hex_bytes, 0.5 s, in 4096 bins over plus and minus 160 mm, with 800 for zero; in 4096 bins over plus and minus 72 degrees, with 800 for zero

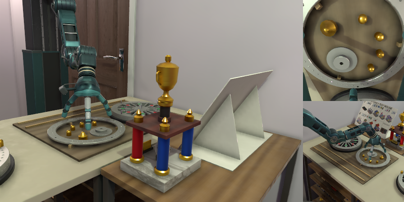R -224 290 854, 0 100 0, -27 0 96, 148, tips 0 -98 145, 85 49 146, -84 49 146. Base. Camera 353, 1 24 97, 100 -5 0

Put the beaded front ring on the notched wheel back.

8007FD99D800800800000800800800800800800800800800800800800
